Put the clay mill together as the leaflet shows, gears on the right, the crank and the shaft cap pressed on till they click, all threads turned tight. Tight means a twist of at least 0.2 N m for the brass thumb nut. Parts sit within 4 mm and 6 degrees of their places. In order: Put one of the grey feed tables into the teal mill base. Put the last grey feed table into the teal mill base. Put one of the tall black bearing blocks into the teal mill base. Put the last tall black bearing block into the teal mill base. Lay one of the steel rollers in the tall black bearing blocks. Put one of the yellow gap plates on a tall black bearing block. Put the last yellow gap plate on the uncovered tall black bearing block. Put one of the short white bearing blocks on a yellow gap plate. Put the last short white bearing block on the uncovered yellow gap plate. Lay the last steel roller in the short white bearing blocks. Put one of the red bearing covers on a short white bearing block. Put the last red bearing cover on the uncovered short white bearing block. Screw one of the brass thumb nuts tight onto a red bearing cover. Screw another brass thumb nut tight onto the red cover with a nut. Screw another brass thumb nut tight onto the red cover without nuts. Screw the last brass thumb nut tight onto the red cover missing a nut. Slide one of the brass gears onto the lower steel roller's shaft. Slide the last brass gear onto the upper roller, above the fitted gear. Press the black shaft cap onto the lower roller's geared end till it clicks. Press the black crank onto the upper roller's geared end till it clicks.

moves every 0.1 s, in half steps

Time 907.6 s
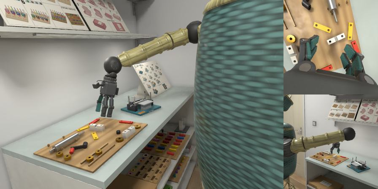C514 R447575471471595485455500589078e573486517

R448518408493510513500e441506482
R452520417495508511500e441504480
R468528445496506507500e456510486
R484532474e477516494
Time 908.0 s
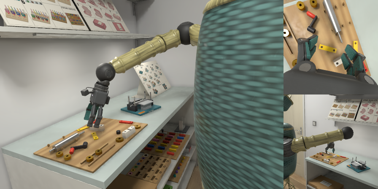C514 R437580454464592484460500592082e560488513

R496524493
hold
hold
hold
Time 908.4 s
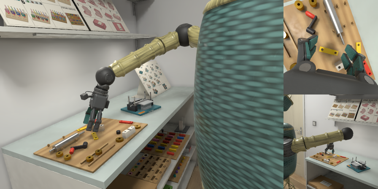C514 R437583453463591484460500592082e559489513

R498518501
R497536503
R497542503e493526503
R497536503e495524503
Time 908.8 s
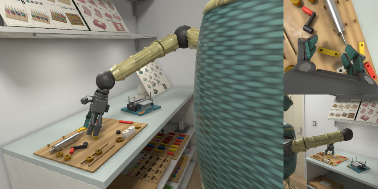C514 R436589454463591484460500592082e558493513

R500522502
R502510500
hold
hold
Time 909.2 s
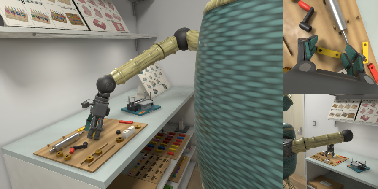C514 R437592454463591484460500592082e557494513

R499500498
R499500498500500500460
R499500498500500500460
R500500500500500500460
